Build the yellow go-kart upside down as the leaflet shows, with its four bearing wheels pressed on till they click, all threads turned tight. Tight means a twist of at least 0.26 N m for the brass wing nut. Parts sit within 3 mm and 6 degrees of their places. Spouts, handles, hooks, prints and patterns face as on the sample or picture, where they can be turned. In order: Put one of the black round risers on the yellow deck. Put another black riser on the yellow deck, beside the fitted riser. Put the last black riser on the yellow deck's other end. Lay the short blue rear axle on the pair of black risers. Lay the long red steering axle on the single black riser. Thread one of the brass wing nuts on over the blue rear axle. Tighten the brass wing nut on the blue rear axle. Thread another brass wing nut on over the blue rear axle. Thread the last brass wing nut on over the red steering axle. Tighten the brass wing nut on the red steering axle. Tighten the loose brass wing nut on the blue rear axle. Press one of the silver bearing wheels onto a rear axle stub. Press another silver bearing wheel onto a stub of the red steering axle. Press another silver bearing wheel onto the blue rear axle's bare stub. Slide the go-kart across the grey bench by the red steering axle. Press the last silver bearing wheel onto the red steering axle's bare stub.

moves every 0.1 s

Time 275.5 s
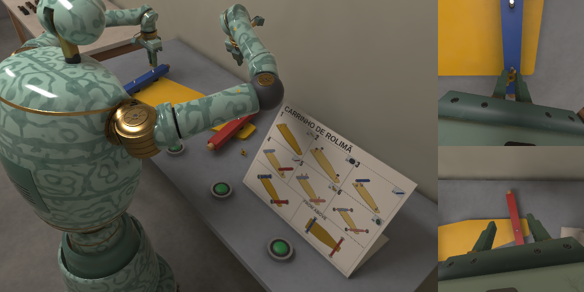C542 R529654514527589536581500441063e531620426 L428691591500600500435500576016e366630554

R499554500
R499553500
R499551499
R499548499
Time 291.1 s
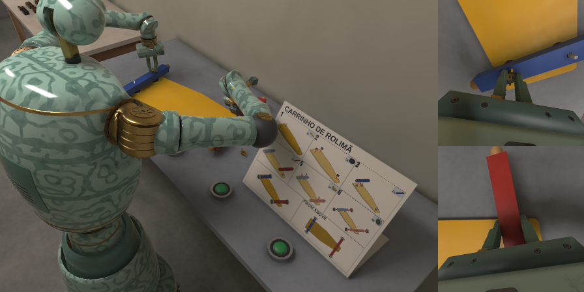C542 R529706514527589536581499442037e531647425 L427698590500600501403500475017e367625554

L499500500500556500500
L499500500500553500500
L500500500500540500500
L500500500500524500500
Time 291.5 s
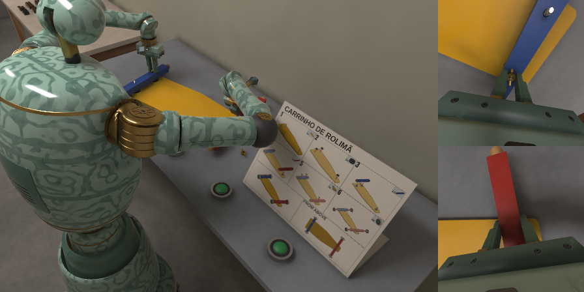C542 R529705514527589536581499442037e531647425 L427698590500600501409500541017e367624554

L500500500500511500500
hold
hold
L500500500500500500532
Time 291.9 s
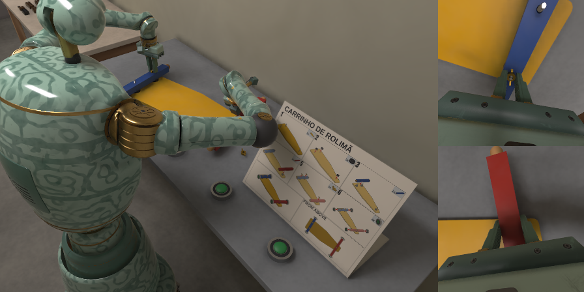C542 R529706514527589536581499442037e531647425 L427698590500600501411500546017e367624554

hold
hold
L499499499
L499499499500498500500
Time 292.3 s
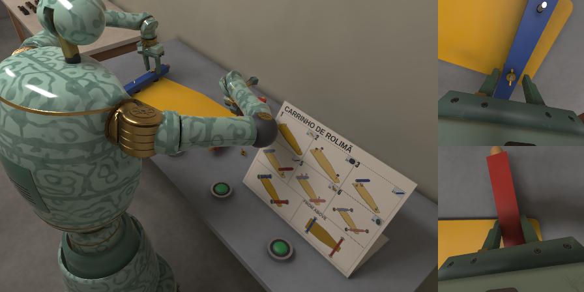C542 R529706514527589536581499442037e531647425 L427698590500600501411500546049e367624554

L499499499500489500500
L500499499500477500500
L500498500500462500500e501498500
L500497500500451500500
